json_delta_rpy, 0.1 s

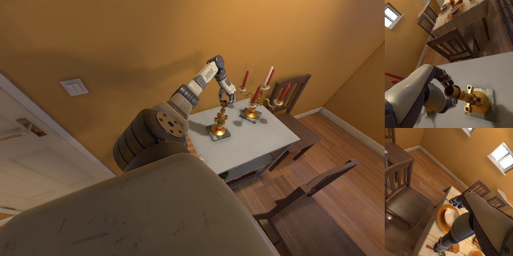R 488 -391 1321, 0 0 -100, 100 0 0, 96, tips 15 -12 123, 21 106 124, 4 106 125, -13 107 122, -28 104 102. L 520 587 1068, -1 0 -100, -50 87 1, 29, tips 15 -24 125, 24 -69 126, 6 -68 126, -10 -42 57, -21 -41 52. Base. Head 66 50. Camera 81 71 1601, 26 59 -77, 92 -40 0

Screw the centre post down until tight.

{"left": {"position": {"x": -0.4, "y": -0.2, "z": -0.4}, "rotation": {"roll": 0.1, "pitch": 0.1, "yaw": 11.3}, "grip": 0.33, "ring": {"ring_x": 0.4, "ring_y": 0.1, "ring_z": 2.3}, "little": {"little_x": -0.5, "little_y": -0.1, "little_z": 1.9}}}
